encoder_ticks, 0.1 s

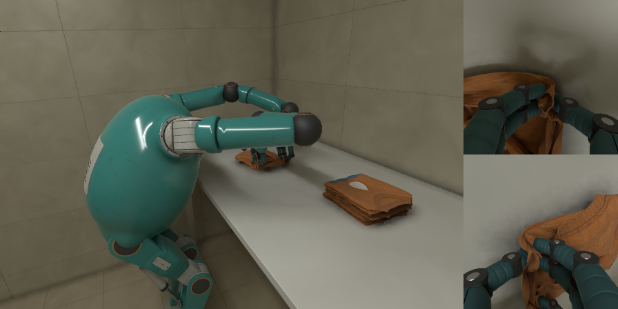R joints 108 61 -78 128 76 -60 5, 434 -10 43, 19 41 -89, -4 91 41, 0, tips 0 -18 144, 12 0 145, -12 -2 146. L joints 127 25 -98 66 -79 85 -25, 573 -6 31, 5 21 -98, 0 -98 -21, 3, tips 0 17 143, 12 -2 145, -12 -4 145. Torso joints 374. Base. Camera -102 -993 490, 36 87 -34, 91 -40 -5
3277,2740,1163,3500,2910,1370,2109,0,0,-18,144,12,0,145,-12,-2,146,3495,2337,936,2794,1153,3011,1759,3,0,17,143,12,-2,145,-12,-4,145,374,0,0,2048

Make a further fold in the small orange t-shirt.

3277,2740,1163,3500,2910,1370,2109,0,0,3,134,12,-16,135,-12,-19,135,3488,2350,947,2804,1157,2993,1757,38,0,30,145,12,-27,146,-12,-29,146,374,0,0,2048
